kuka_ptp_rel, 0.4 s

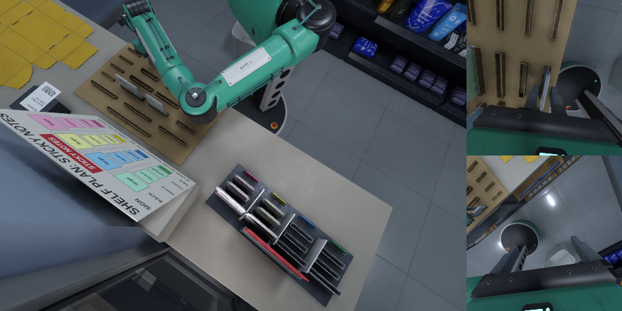R joints 153 82 -118 119 -65 115 -139, 378 -441 339, 0 1 -100, 0 -100 -1, 110. L joints 78 7 -86 98 78 -94 26, 482 -94 53, 0 0 -100, -90 -43 0, 24. Torso joints 583. Base. Camera 591 595 795, -23 -24 -94, -86 51 8

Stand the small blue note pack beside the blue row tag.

L: PTP_REL {A1 0.00, A2 0.01, A3 -0.02, A4 0.02, A5 0.04, A6 -0.03, A7 -0.21}
L: GRIP(0.0)
